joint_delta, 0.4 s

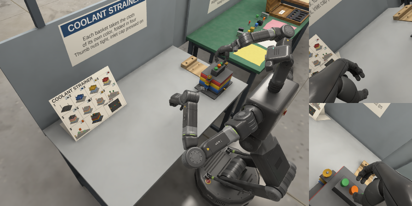R joints 133 59 -105 128 86 -72 64, 410 -180 236, 0 7 -100, 99 14 1, 29, tips 15 25 125, 24 68 125, 6 68 125, -10 41 62, -22 40 56. L joints 55 76 -32 131 76 -80 42, 397 281 163, -1 -9 -100, -99 17 0, 28, tips 15 -25 124, 24 -68 125, 6 -69 125, -10 -40 66, -22 -39 59. Torso joints 270. Base. Camera -93 1021 1188, 45 -48 -75, -73 -68 0

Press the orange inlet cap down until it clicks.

R503499503497506496497501t502501500i500502500m500500500r500500503l500500503 L500500500500500500500501t500500500i500501500m500501500r500500500l501500499
